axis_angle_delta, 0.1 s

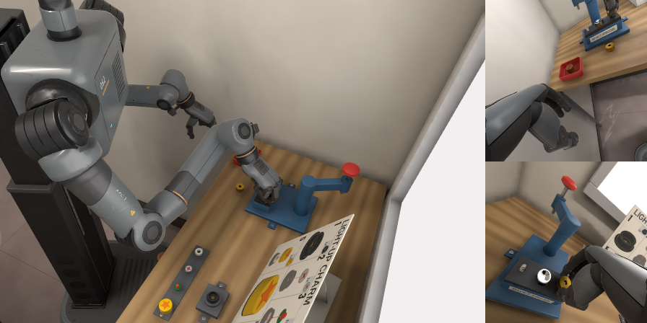R 518 -45 75, 1 1 -100, 79 -61 0, 16, tips 16 29 123, 25 64 125, 6 61 124, -13 42 57. L 313 236 44, -10 -1 -99, -99 -5 10, 40, tips 17 -18 123, 26 -75 124, 6 -75 125, -13 -40 67. Base. Camera 386 -759 932, 6 70 -71, 100 -2 6

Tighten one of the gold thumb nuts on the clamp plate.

right position: 0.0 0.2 0.1; rotation: -0.08 0.06 -0.99 6.3; gripper: 0.1; thumb: 0.4 2.3 -0.8; index: -0.1 -1.4 -0.5; middle: 0.0 -1.1 -0.5; ring: 0.0 -0.1 0.0
left position: 0.0 0.0 0.0; gripper: 4.1; thumb: 0.0 0.0 0.0; index: 0.0 0.0 0.0; ring: 0.0 0.0 -0.1
base: 0.0 0.0 0.0
